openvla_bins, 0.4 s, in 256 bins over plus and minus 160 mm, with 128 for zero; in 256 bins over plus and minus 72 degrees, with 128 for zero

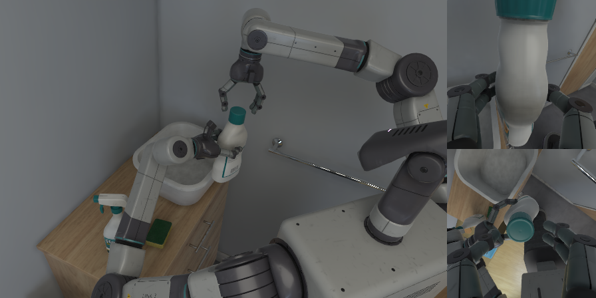R 48 -124 927, -14 77 62, 97 -2 25, 70, tips 0 -44 145, 12 43 146, -12 43 146. L 23 -19 1005, 68 -10 72, 64 55 -54, 59, tips 0 36 145, 12 -40 147, -12 -40 147. Camera 977, 11 -76 -64

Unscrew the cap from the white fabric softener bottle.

127 136 135 128 128 128 144 128 128 128 128 128 128 128 128 128 128 128 128 128 128 128 88 128 128 128 128 128 128 128 128 128
